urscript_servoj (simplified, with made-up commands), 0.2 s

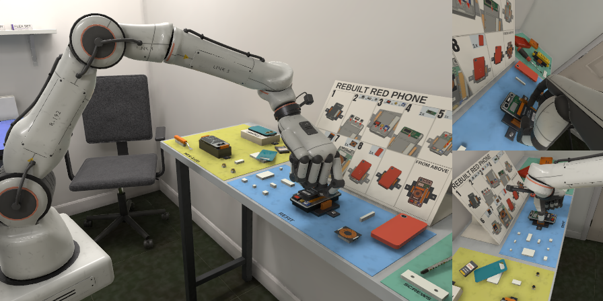R joints 24 27 84 -62 78 69, 593 -375 34, -3 0 -100, -17 -99 0, 16, tips 25 40 155, 25 93 156, 9 62 92, -14 60 82, -31 58 74. Torso joints 369. Camera -74 -772 433, 64 68 -35, 72 -69 -2
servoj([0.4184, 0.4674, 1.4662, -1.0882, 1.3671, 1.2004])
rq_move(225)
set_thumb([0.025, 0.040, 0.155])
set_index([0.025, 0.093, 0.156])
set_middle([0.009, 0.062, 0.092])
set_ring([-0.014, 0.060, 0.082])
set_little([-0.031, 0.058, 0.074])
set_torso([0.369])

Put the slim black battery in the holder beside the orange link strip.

servoj([0.3992, 0.4654, 1.4908, -1.1423, 1.3608, 1.2575])
rq_move(253)
set_thumb([0.025, 0.044, 0.154])
set_index([0.025, 0.090, 0.155])
set_ring([-0.015, 0.060, 0.082])
set_little([-0.030, 0.058, 0.074])
